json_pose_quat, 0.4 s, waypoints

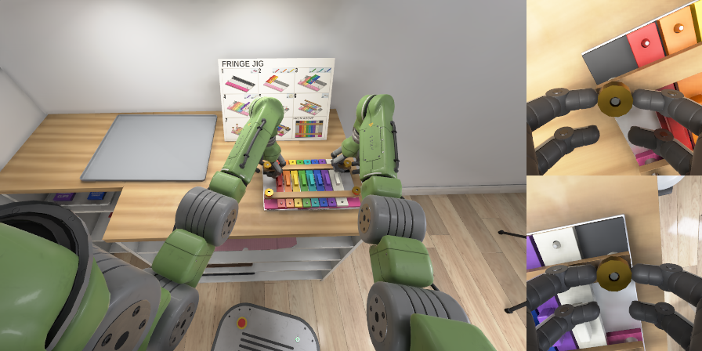R 651 -155 37, 0 0 -100, 10 -99 0, 26, tips 18 -21 131, 18 21 131, -18 21 130, -18 -21 130. L 577 124 36, 0 0 -100, -17 -98 0, 26, tips 19 21 131, 18 -21 130, -18 -20 130, -18 21 130. Base. Camera 106 17 664, 57 14 -81, 24 -97 0
{"right": {"position": [0.651, -0.155, 0.037], "rotation": [0.001, 0.999, 0.052, -0.001], "gripper": 0.026, "thumb": [0.018, -0.021, 0.131], "index": [0.018, 0.021, 0.131], "middle": [-0.018, 0.021, 0.130], "ring": [-0.018, -0.021, 0.130]}, "left": {"position": [0.577, 0.124, 0.036], "rotation": [0.000, 0.996, -0.087, 0.001], "gripper": 0.026, "thumb": [0.019, 0.021, 0.131], "index": [0.018, -0.021, 0.130], "middle": [-0.018, -0.020, 0.130], "ring": [-0.018, 0.021, 0.130]}, "base": [0.000, 0.000, 0.000]}

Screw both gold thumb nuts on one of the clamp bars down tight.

{"right": {"position": [0.650, -0.152, 0.038], "rotation": [0.001, 1.000, -0.006, -0.002], "gripper": 0.008, "thumb": [0.019, -0.017, 0.130], "index": [0.018, 0.014, 0.128], "middle": [-0.018, 0.014, 0.128], "ring": [-0.018, -0.014, 0.129]}, "left": {"position": [0.577, 0.126, 0.036], "rotation": [0.000, 0.990, -0.144, 0.001], "gripper": 0.008, "thumb": [0.019, 0.017, 0.129], "index": [0.018, -0.014, 0.128], "middle": [-0.018, -0.014, 0.128], "ring": [-0.018, 0.014, 0.128]}}
